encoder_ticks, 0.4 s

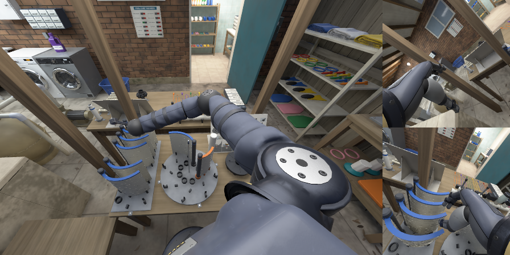R joints 79 27 -102 84 32 -73 126, 674 -148 1049, 31 16 -94, 70 -70 11, 34, tips 15 22 124, 24 71 125, 6 71 125, -10 41 66, -21 39 60. L joints 62 39 -33 76 61 -53 -18, 749 288 1282, 50 -4 -87, -75 49 -45, 96, tips 15 12 123, 21 -106 124, 4 -106 125, -13 -107 122, -28 -104 102. Torso joints 878. Base. Head -40 46. Camera 112 -52 1590, 53 -45 -72, -64 -77 0
2945,2356,882,3007,2413,1215,3481,34,15,22,124,24,71,125,6,71,125,-10,41,66,-21,39,60,2754,2495,1672,2911,2741,1442,1840,96,15,12,123,21,-106,124,4,-106,125,-13,-107,122,-28,-104,102,878,0,0,2048,1593,2572

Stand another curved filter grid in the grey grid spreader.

2928,2217,906,2765,2533,1340,3288,34,15,23,124,24,70,125,7,72,125,-10,41,66,-21,39,59,2755,2494,1672,2912,2741,1442,1841,96,15,12,123,21,-106,124,4,-106,125,-13,-107,122,-28,-104,102,878,0,0,2048,1593,2572
